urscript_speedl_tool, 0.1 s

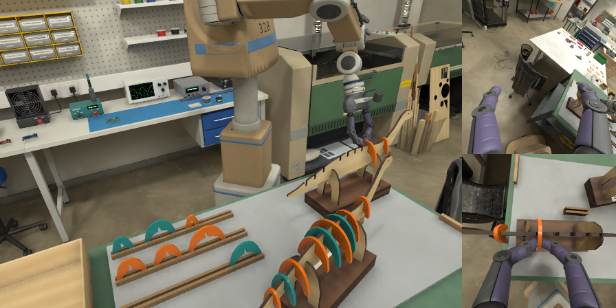R 371 438 818, 15 90 -40, -89 -5 -45, 0, tips 0 -8 145, 0 8 146. L 531 182 1309, 61 52 -60, -42 -43 -80, 126, tips 0 75 146, 0 -74 147. Base. Camera 619, -3 49 87, 100 6 0

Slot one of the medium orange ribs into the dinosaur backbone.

speedl(in_tool([-0.009, 0.001, 0.021, 0.00, 0.00, 0.00]), a=5) # right
rq_move(254) # right
set_thumb([0.000, 0.000, 0.000]) # right
set_index([0.000, 0.000, 0.000]) # right
speedl(in_tool([0.000, 0.000, 0.000, 0.00, 0.00, 0.00]), a=5) # left
rq_move(0) # left
set_thumb([0.000, 0.000, 0.000]) # left
set_index([0.000, 0.000, 0.000]) # left
set_base([0.000, 0.000, 0.00])
